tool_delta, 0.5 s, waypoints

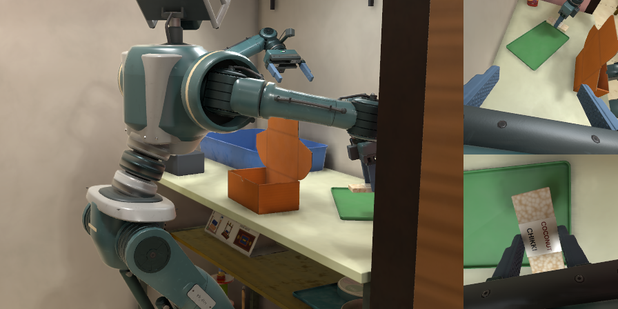R 368 404 1750, 22 98 3, 9 1 -100, 47. L 203 163 2218, 39 58 -72, -88 0 -48, 110. Base. Camera 1231, 0 18 98, 100 0 0

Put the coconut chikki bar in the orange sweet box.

R430486348514499435492 L500500500 B500500500
